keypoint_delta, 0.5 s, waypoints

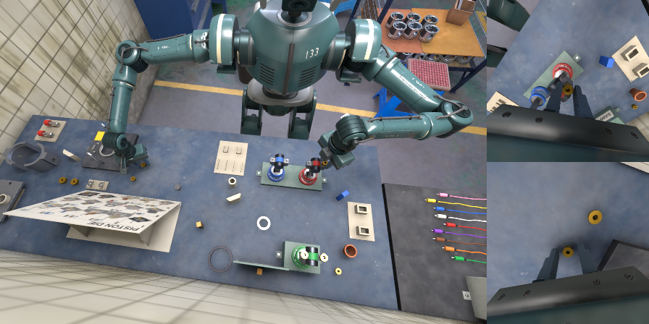R -473 855 384, 0 100 1, -94 1 -35, 36. L 259 699 311, 0 100 1, 41 1 -91, 21. Base. Camera 1697, -3 91 41, 100 4 0

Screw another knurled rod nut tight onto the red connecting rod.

R501500501480500493517499507 L500500500528500523471500477 B500500500
